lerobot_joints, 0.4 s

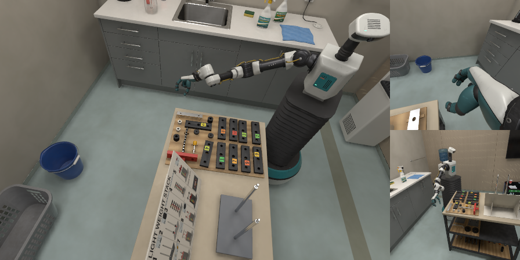R joints 29 55 69 17 -64 92, 510 -727 105, 53 -4 -85, -7 -100 0, 52, tips 15 14 124, 24 81 125, 6 80 125, -10 40 66, -22 39 60. Torso joints 260. Base. Camera 1321 -115 1048, -52 -30 -80, -58 81 7
{"j1.pos": 28.7, "j2.pos": 54.7, "j3.pos": 68.8, "j4.pos": 17.0, "j5.pos": -64.4, "j6.pos": 92.4, "grip.pos": 54, "thumb_x.pos": 14.9, "thumb_y.pos": 13.6, "thumb_z.pos": 124.5, "index_x.pos": 23.6, "index_y.pos": 80.6, "index_z.pos": 125.5, "middle_x.pos": 6.1, "middle_y.pos": 80.3, "middle_z.pos": 125.4, "ring_x.pos": -9.7, "ring_y.pos": 40.4, "ring_z.pos": 66.3, "little_x.pos": -21.6, "little_y.pos": 38.9, "little_z.pos": 59.6, "t1.pos": 260.2, "forward.pos": 0.0, "left.pos": 0.0, "turn_left.pos": 0.0}

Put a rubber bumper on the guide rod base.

{"j1.pos": 28.8, "j2.pos": 54.8, "j3.pos": 68.6, "j4.pos": 17.2, "j5.pos": -64.3, "j6.pos": 92.4, "grip.pos": 54, "thumb_x.pos": 15.0, "thumb_y.pos": 14.3, "thumb_z.pos": 124.5, "index_x.pos": 23.6, "index_y.pos": 80.8, "index_z.pos": 125.5, "middle_x.pos": 6.0, "middle_y.pos": 79.6, "middle_z.pos": 125.5, "ring_x.pos": -9.8, "ring_y.pos": 40.6, "ring_z.pos": 66.3, "little_x.pos": -21.4, "little_y.pos": 39.0, "little_z.pos": 59.6, "t1.pos": 260.3, "forward.pos": 18.0, "left.pos": 49.9, "turn_left.pos": -1.0}
